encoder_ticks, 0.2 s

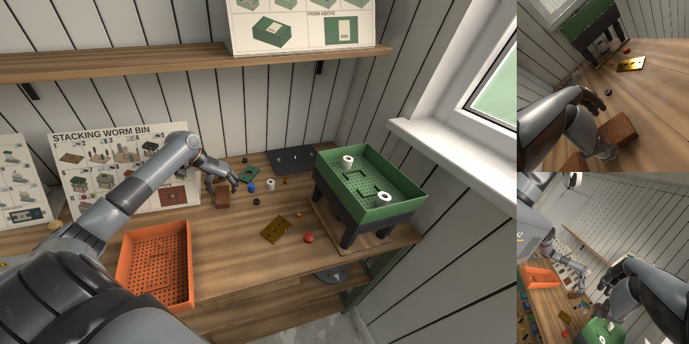R joints 9 60 41 132 137 -82 -21, 360 -205 440, 11 57 -82, 14 80 58, 24, tips 16 26 124, 25 67 124, 6 67 125, -13 40 66. L joints 3 53 6 98 82 -78 -49, 510 415 62, -1 -1 -100, -60 80 0, 65, tips 17 -5 124, 27 -87 125, 6 -87 125, -13 -40 66. Torso joints 703. Base. Head 30 42. Camera 122 41 614, 64 37 -67, 50 -87 0
2151,2725,2517,3552,3604,1120,1809,24,16,26,124,25,67,124,6,67,125,-13,40,66,2085,2655,2113,3162,2985,1163,1494,65,17,-5,124,27,-87,125,6,-87,125,-13,-40,66,703,0,0,2048,2389,2526

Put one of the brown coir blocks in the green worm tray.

2151,2725,2518,3552,3604,1120,1809,24,17,26,124,25,68,124,6,66,125,-13,40,66,2091,2638,2096,3121,2983,1178,1454,58,17,-9,124,27,-82,125,6,-83,125,-13,-40,67,703,0,0,2048,2388,2526
